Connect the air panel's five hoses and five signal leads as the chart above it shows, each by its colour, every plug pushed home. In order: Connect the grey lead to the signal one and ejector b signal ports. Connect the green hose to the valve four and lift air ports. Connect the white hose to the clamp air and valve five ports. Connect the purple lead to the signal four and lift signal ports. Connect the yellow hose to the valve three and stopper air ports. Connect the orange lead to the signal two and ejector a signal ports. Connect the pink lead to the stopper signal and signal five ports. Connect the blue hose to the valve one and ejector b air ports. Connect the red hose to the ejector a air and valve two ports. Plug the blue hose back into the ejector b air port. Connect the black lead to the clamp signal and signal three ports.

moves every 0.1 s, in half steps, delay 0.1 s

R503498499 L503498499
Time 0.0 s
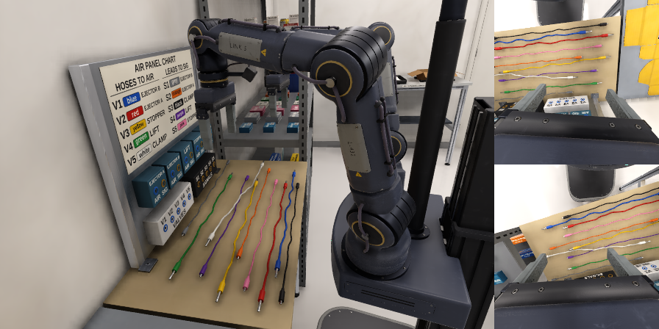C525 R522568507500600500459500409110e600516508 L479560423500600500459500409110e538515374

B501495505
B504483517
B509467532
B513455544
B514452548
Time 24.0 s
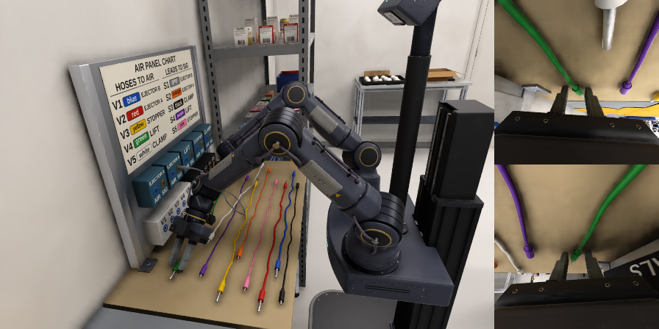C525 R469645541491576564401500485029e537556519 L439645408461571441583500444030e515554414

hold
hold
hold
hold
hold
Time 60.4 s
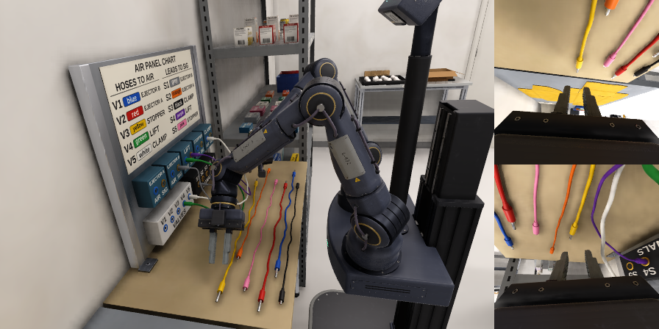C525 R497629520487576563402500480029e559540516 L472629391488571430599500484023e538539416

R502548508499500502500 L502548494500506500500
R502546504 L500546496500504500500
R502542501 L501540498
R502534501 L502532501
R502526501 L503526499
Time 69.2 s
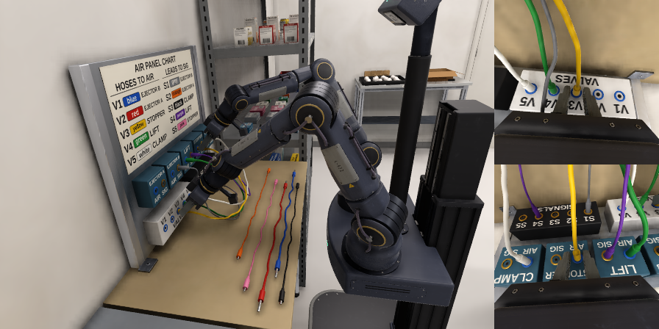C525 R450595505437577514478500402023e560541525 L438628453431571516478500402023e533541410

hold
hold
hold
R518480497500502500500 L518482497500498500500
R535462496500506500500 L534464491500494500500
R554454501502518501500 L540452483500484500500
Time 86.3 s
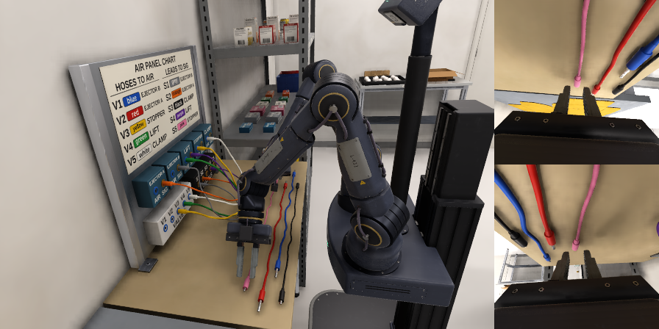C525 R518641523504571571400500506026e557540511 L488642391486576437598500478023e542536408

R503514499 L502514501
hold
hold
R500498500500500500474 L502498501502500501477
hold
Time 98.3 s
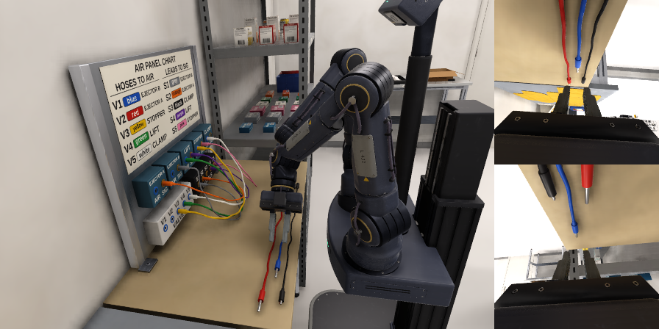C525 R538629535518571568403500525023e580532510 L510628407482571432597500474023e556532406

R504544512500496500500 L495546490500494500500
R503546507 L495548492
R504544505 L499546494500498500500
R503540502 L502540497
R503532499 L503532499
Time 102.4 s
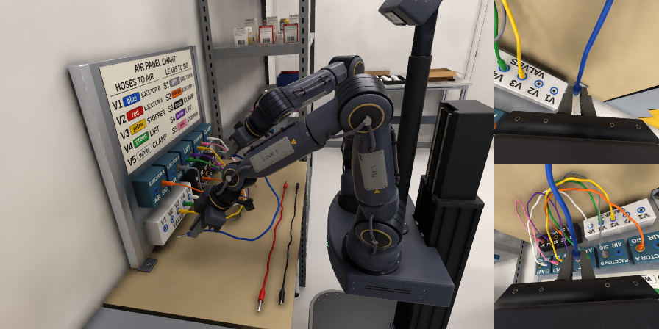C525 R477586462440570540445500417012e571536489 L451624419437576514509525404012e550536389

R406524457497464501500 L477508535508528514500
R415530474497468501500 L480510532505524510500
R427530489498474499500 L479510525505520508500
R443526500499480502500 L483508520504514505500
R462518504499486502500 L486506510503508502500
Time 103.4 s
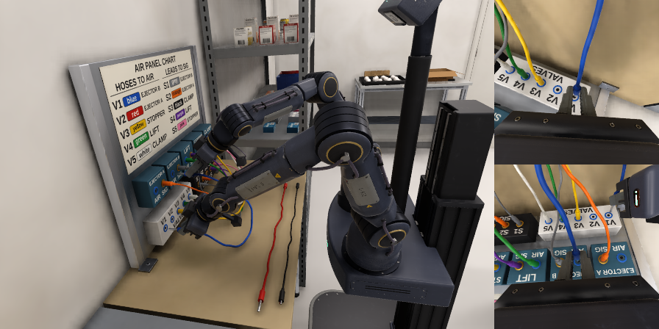C525 R448595453431571516477500403012e553545487 L442628428435567537479531407012e538544377

hold
R503498502
hold
hold
R492498505500498500500 L490498505
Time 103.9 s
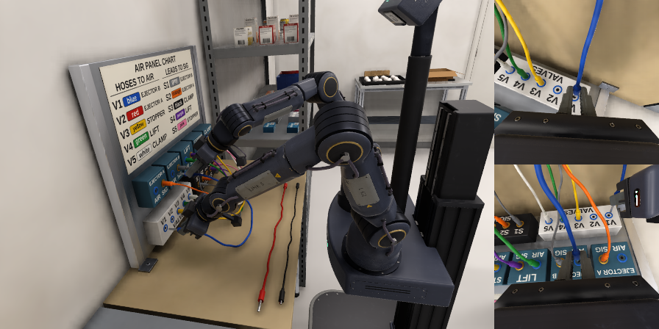C525 R448595453431571516477500403012e553545487 L443628428436567537479531407012e538544377

R480498506 L477498509500502500500
R471500508 L470498509
R471498508 L472498506
R473496509 L472496506
R473496509 L470494507
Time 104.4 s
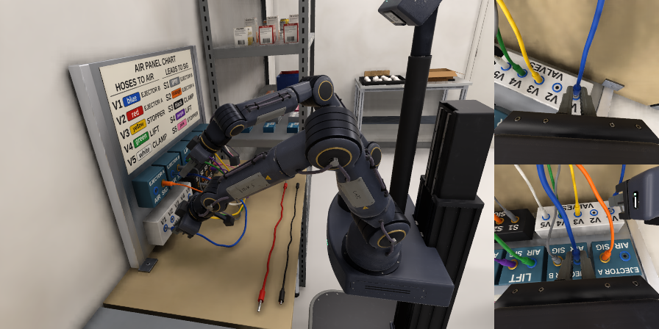C525 R442595454431571515478500402012e549548487 L437628430436567537478531407012e534547378

R465496511 L463494510
R465496511 L461494509
R466496512 L464494508
hold
hold
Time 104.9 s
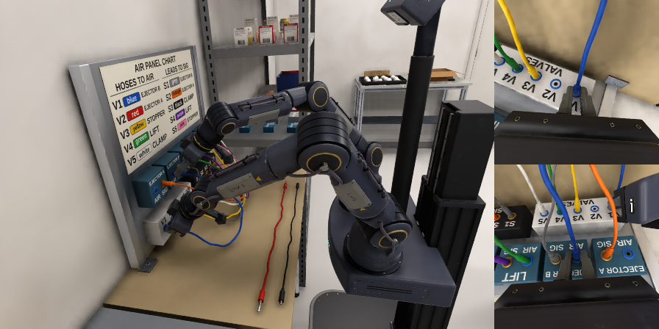C525 R438595455433573515478501402013e544552486 L432628431438569537479531407012e529549379

R487496506
hold
hold
R491496506
R488496507
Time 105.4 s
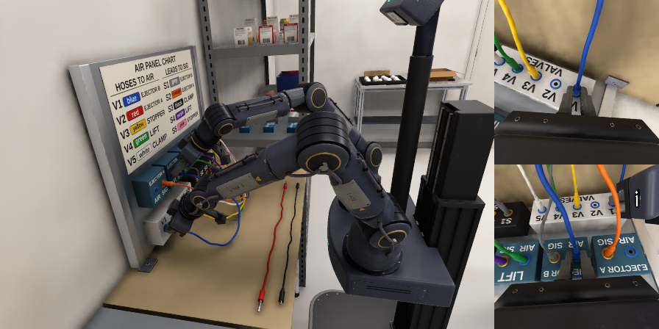C525 R437595455432572515478500402013e543552486 L432628431438569537479531407012e529549379

R487496506
hold
hold
R497496505 L493496503
R505498503 L503496502
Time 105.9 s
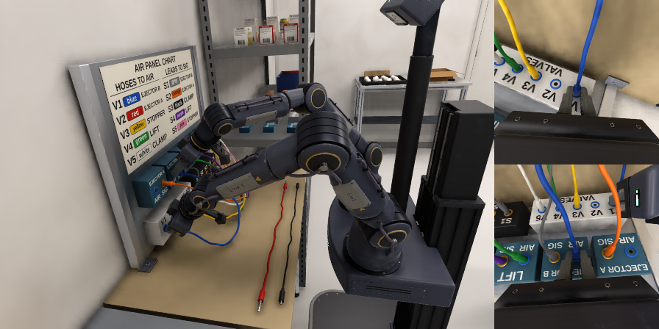C525 R436595455432572515478500402013e543553486 L432628431438569537479531407012e529549379

R508498503 L504496500
hold
L503496502
hold
hold
hold
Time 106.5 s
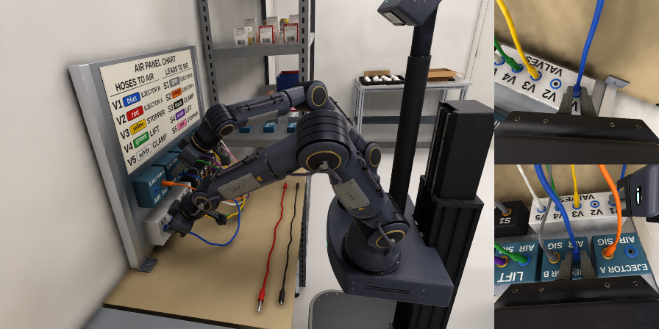C525 R436595455431571515479500402013e545551487 L432628431436567537479531407012e530548379

L506496502
L508494503
hold
hold
R508496503500500500510 L508494503500500500511
hold
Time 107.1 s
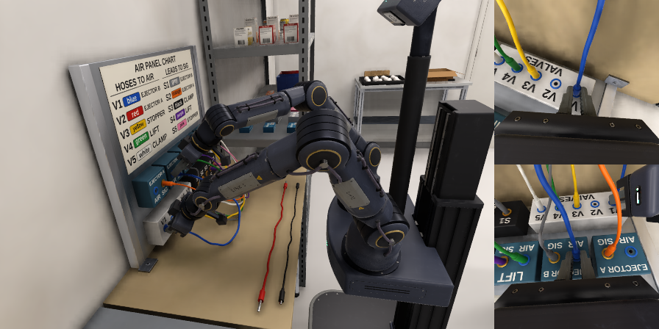C525 R436595455431571515479500402013e545551487 L432628431436567537479531407012e531548380

hold
hold
hold
hold
hold
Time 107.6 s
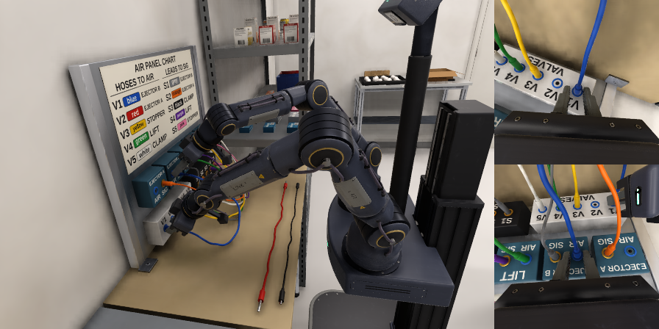C525 R437595455431570515479500402023e545550487 L433627431436567537479531407023e531547380

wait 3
R502498501
hold
L500500500
hold
hold
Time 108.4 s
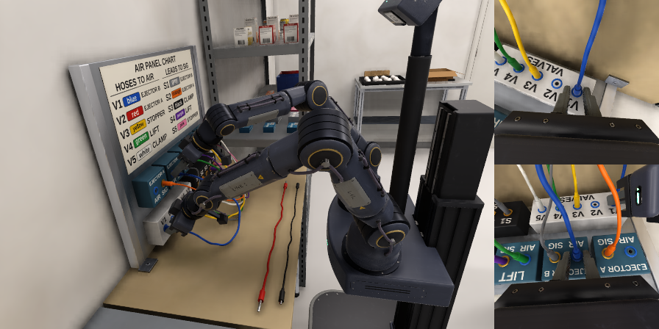C525 R437595455431571515479500402023e545551487 L433628431436567537479531407023e531548379

hold
R520480498500504500500 L519482493500498500500
R540462497500508500500 L533466481498494499500
R564450503500520500500 L544456471495486497500
R577454516500532500500 L545458462493476493500
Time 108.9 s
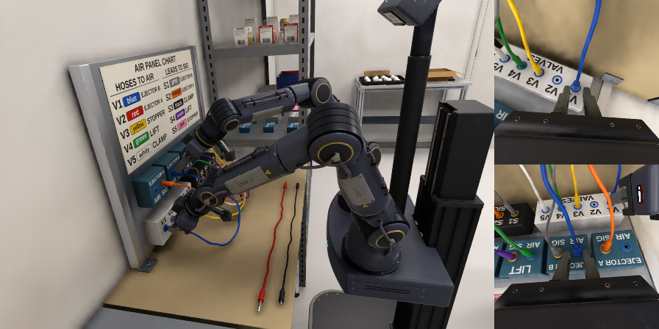C525 R444589455432571520472500404023e550547486 L438622427435569533484530406023e539543381

R585464530498538499500 L545462455492470490500
R587476541499538497500 L542470449492468490500
R591488551499540497500 L544476445493466488500
R593498555499540497500 L549480446494464487500
R593508559499540497500 L552486448494464487500
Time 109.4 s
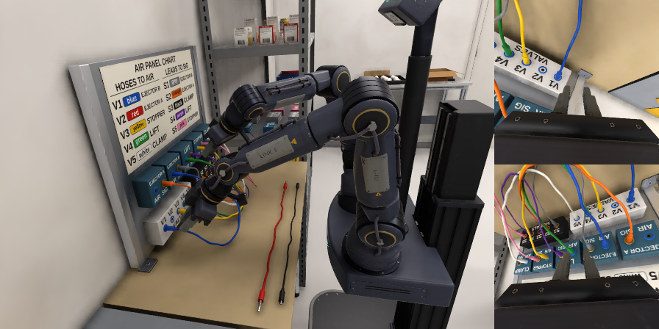C525 R467584465444572541441500420023e564539487 L450615413436576509515524404023e554536385

R590514560500540500500 L554490452493464488500
R588522559500540500500 L558496454493464488500
R587528558501540498500 L560498458495464490500
R581536559499540497500 L561500460495464492500
R580542560498540499500 L565504461495462492500
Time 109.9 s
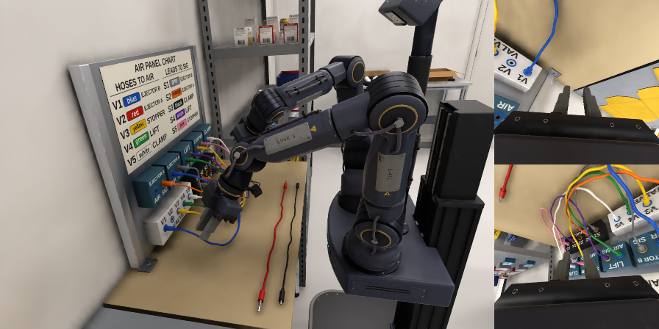C525 R487589478460572557418500442023e573535490 L463614402444582488545518412023e562535383

R578544559500540500500 L566506464495462492500
R573546556501540498500 L564508467494462494500
R572552558501540498500 L564510467494462494500
R569554558500538500500 L565512468493462493500
R568556557502538501500 L564512470492462495500
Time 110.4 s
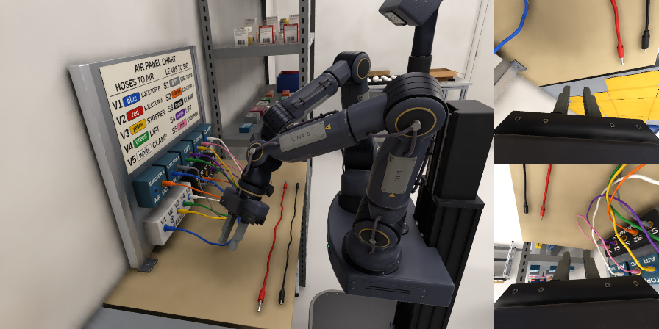C525 R509604495485572568402500478023e579533495 L482617391458583464575509435023e569535379

R566560556503540499500 L563516472490462496500
R561564553501540498500 L559520474493462496500
R553564548500536500500 L550524477493464496500
R542562539500532500500 L538528481494468494500
R531554527500528500500 L527530487496474495500
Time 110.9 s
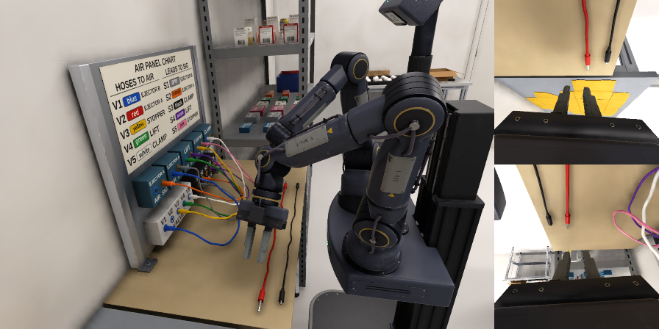C525 R523621508509571570401500513023e576533494 L495623384477582447593503463023e567535380

R520544517500522500500 L515526491498478496500
R510534511500516500500 L508520495499484497500
R506518506 L504512498501492498500
R503504502500502500500
hold
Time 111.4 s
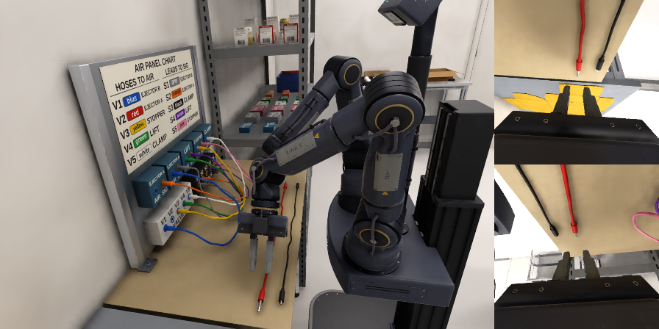C525 R526628511518571569403500525023e571535491 L497628382485582445597500474023e561535383

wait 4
R500500500
hold
hold
hold
R505516508500498500500 L503516499498498499500
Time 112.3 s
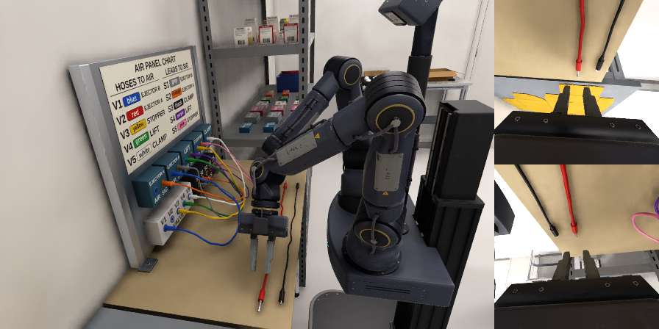C525 R526628511518571569403500525023e571536491 L497628382485582445597500474023e562535383

R506534513 L502534497498494499500
R506546513500498500500 L500546496500494500500
R506548509500496500500 L501550498
R504544505 L503546499500498500500
R502540504 L503540499
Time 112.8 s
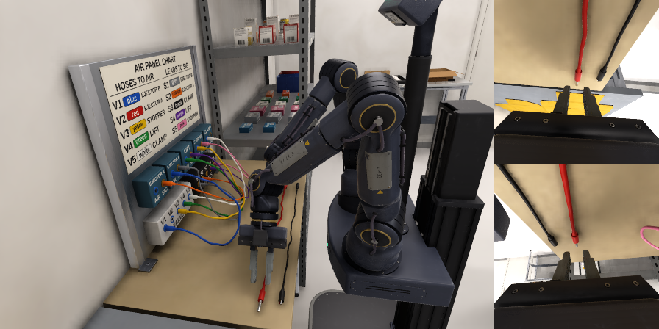C525 R526637513516570569403500523023e567538488 L497637381487582444597500477023e554535387

R503534502 L502534501
R503526499497500501500 L502524501
R503514499 L503512502
hold
L502498501
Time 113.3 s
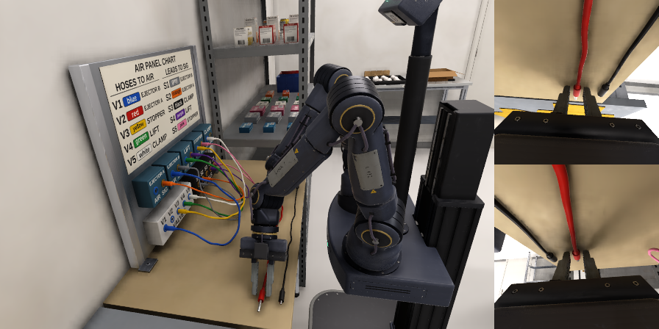C525 R527645513516571569403500523023e562541485 L497645381488582444598499478023e547536391

R502498501500500500477 L502498501500500500477
hold
hold
hold
hold
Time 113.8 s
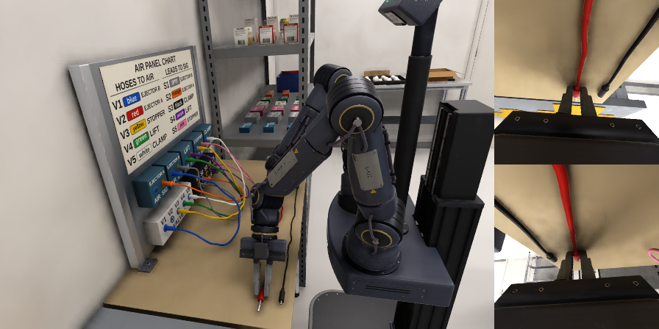C525 R527645513516571569403500523013e562541485 L497645381488582444598499478013e547536391

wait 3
R502474501502498501500 L502474501501502503500
R501446498501494503500e537476531 L500446500501506503500
R498428485500480504500 L500430500502518504500
R491420466501468506500 L499424502505528503500
R484420443503464507500 L494422501507534504500
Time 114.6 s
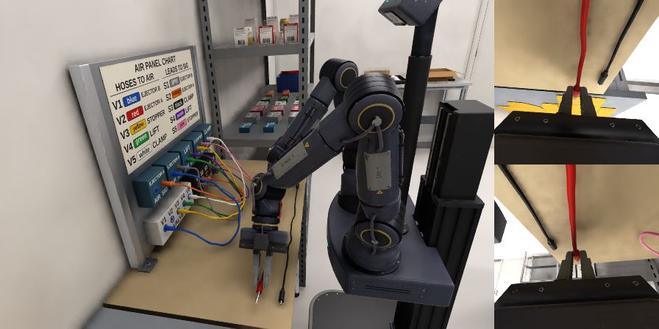C525 R526636512511571569401499516013e569536490 L497637381483582446596501472013e557535386

R479424429502464508500 L491426504507536504500
R475430420502462508500 L485432505507534504500
R474436415502462508500 L483434508508534503500
R471440408500462507500 L479436510508534503500
R468442406500464507500 L474438512508536503500
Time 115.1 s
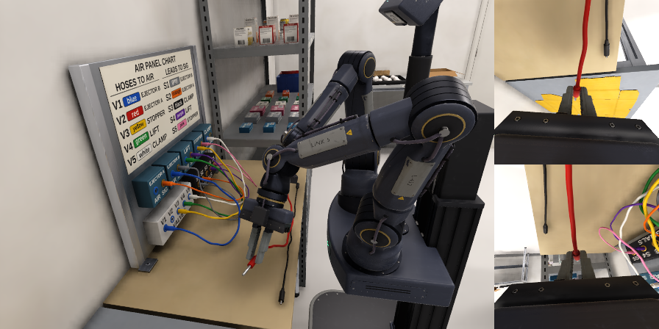C525 R520616493481570569402492482013e582532493 L494618382465585460582507444013e578537374

R466448407499464509500 L469444516508536503500
R462454403497462508500 L462444519507536504500
R461462401496462507500 L457448523505536503500
R458470402496462507500 L452452524505536503500
R455484403495462508500 L448458526507534504500
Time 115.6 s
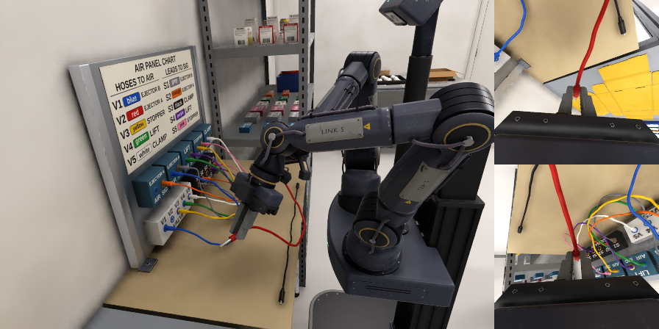C525 R510603467455569557414485450013e584533488 L484602387453586479559514421013e583539371

R452494401495462508500 L443462530507534504500
R446504402494460506500 L436466533507534504500
R440514407492460505500 L435470535506534506500
R433526422492462505500 L437476543506534506500
R425534436492462505500 L438480553506536506500
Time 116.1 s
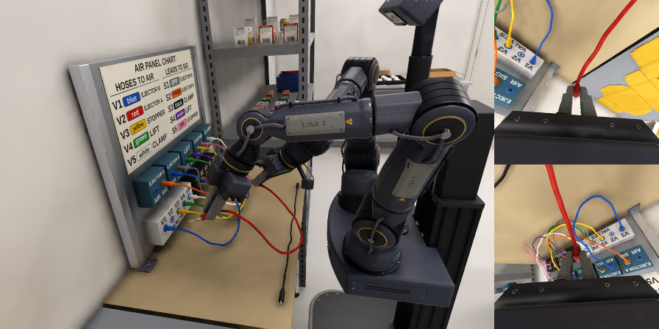C525 R494603438434568532440478423013e577537478 L466593395446584502529521407013e572536377

R414542460492464505500 L442486565506536506500
R408548484492464502500 L449492572506534506500
R405552508492468502500 L456500576507532507500
R407548524493474500500 L464506575507528507500
R409548532494478501500 L469510568506526506500
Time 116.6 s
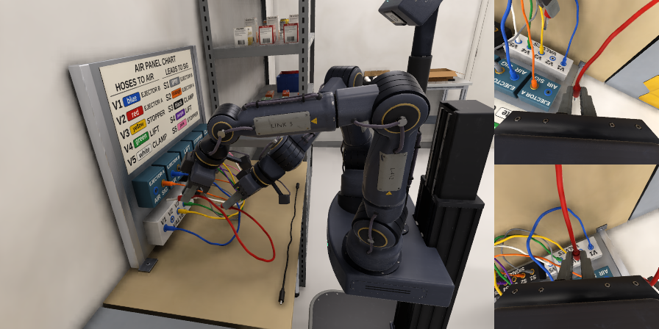C525 R473614431426567508465472411013e566541477 L453591411446581522501526404013e561534384

R412546534496484500500 L471512560504522505500
R421542530497488501500 L473514549505518503500
R433534524497492501500 L476514537503514502500
R447526516 L481512523502510501500
R459518512499498502500 L486508515502506501500
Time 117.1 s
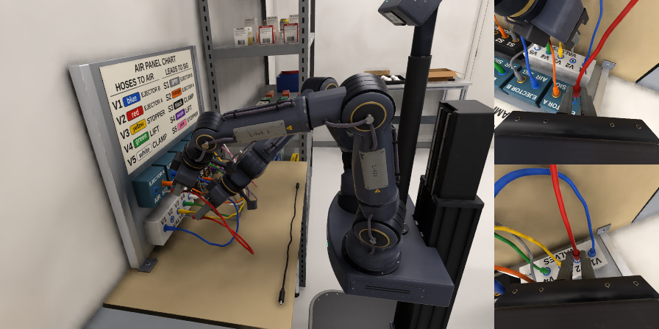C525 R451625438426567495478469407013e550549481 L445595425449578535482530406013e551535390

R480508506 L493504507
R495500504
hold
hold
hold
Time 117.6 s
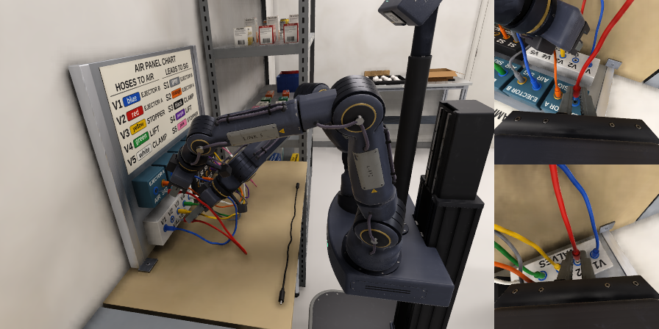C525 R445628439426567494479469407013e546552481 L442596427450578537479531407013e548536391

hold
R491500504499500497500 L491498504500502500500
R479500508 L478498505
R470500509 L471498508500502500500
R471498508 L473498509
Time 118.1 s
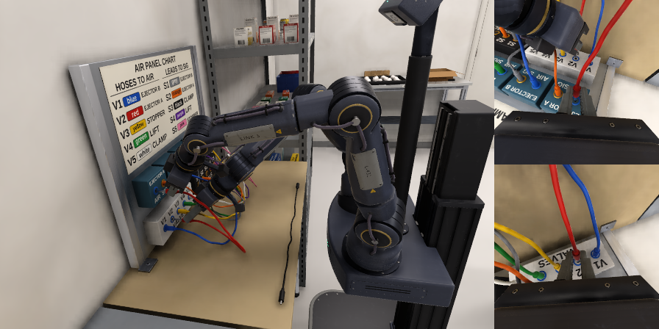C525 R443628440427568494478469407013e544553483 L440596428450578538478531407013e545537392

R474496507 L474496507e473508521
R471496508499498502500 L470496509
R466496509 L467496510
R466496509 L465496511
R467496510 L469498508
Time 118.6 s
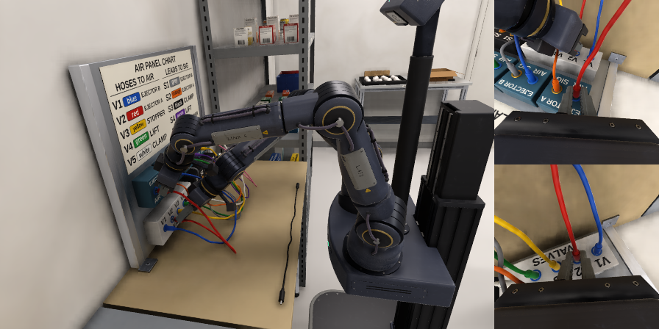C525 R436628441428569494479469407013e538558485 L433596429452579538478531407013e537539397

hold
hold
R496498502 L495498504
R504498500 L504498500
R506498502 L506498502
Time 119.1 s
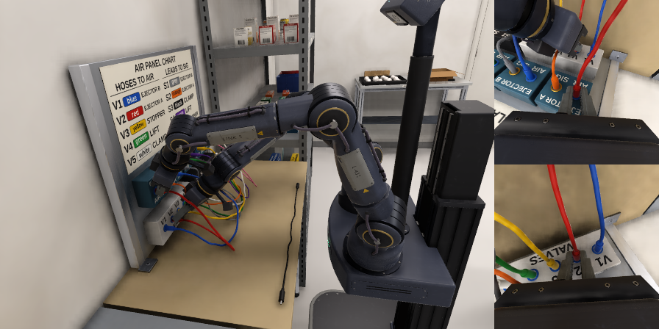C525 R435628442427568493479469407013e538558485 L432596429452579538478531407013e537539397

hold
hold
hold
R503498502502502501510 L503498502499500502510
hold
hold
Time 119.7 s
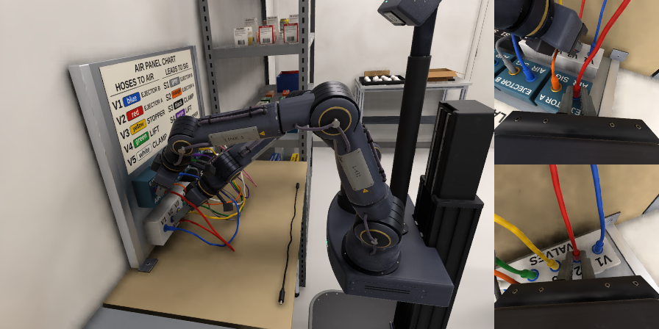C525 R435628442426567494479469407013e539557484 L432596429450578538478531407013e539539396

R503498502500500500500
R504498500
hold
hold
hold
R521482501 L515478491500498500500
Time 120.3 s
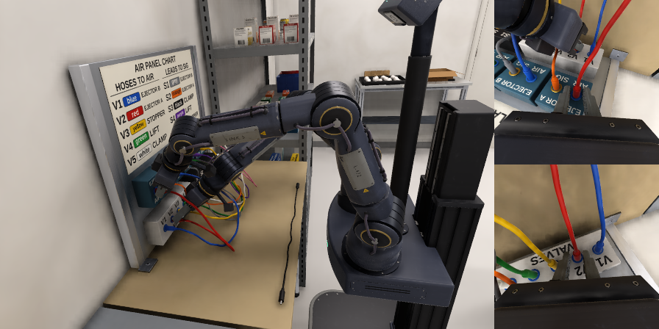C525 R435628442426567494479469407022e539557484 L433596429450578538478531407023e539539396

R542464501500502500500e529468511 L527460479500496500500
R571456493501510498500e547458501 L537450469497486501500
R590464486502516497500 L536456462494476498500
R599474478503518495500 L535466456494472498500
R602484475504520493500 L533476455493472496500
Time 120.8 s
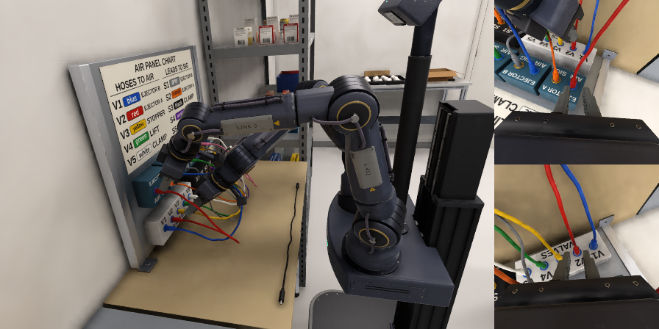C525 R448621440427568499473470408023e549549484 L439588423447579531487529405023e548536393

R603492476503524492500 L533484455493472496500
R608494479503526492500 L535488453493470496500
R611492490503528492500 L542496453494468494500
R620490498503532492500 L551502454493468493500
R621482518504536493500 L562508454492466495500
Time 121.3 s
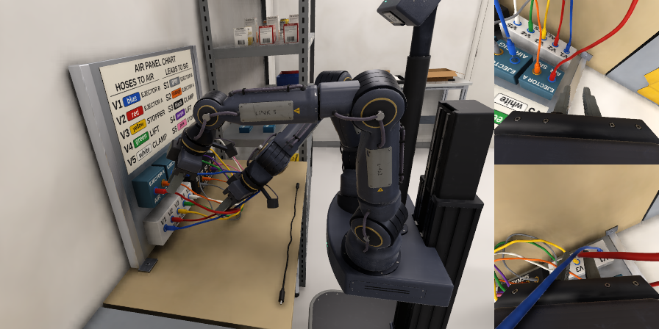C525 R477619434435574517450475417023e567541476 L449585409445583510517523404023e560534387

R600488540504536490500 L560516458493466496500
R589490557502538489500 L562526462493466496500
R580490568501538491500 L566528466495468497500
R574492578501538491500 L570532469494466498500
R568496583502536489500 L569532470491466499500
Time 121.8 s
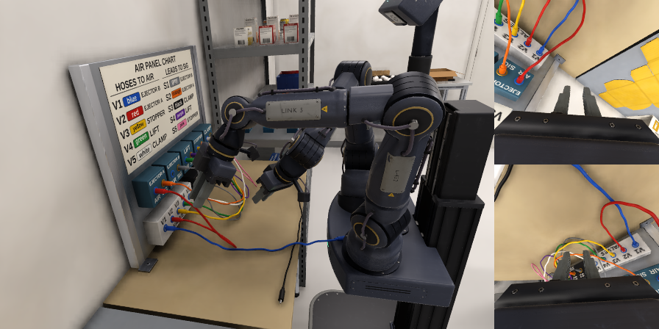C525 R501616445448577536426480435023e576537479 L464590399447584490543517412023e569535379

R565500589502536489500 L568536475491468499500
R562504592501536491500 L570538476491468499500
R559510594501538491500e510488547 L570542476490466501500
R557512600501538491500 L573544478490466501500
R554512598500536493500 L571544481490466501500
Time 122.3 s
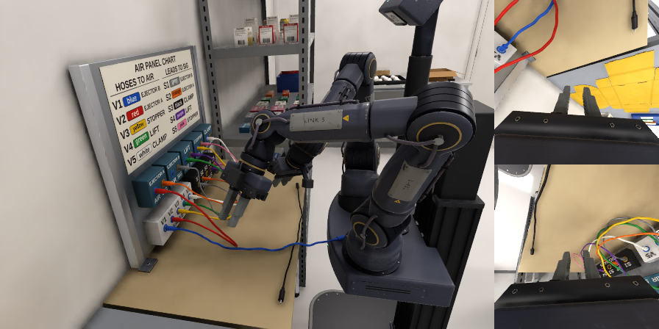C525 R518617468469580551408488463023e582533490 L482600391453582468568511428023e576539371

R553514600500536493500 L573546482487466501500
R548514599503538492500 L572550484486468500500
R546512598503538492500 L570552487486468500500
R541514592500536493500 L564554489486468500500
R537518583498534492500 L558554492486470500500
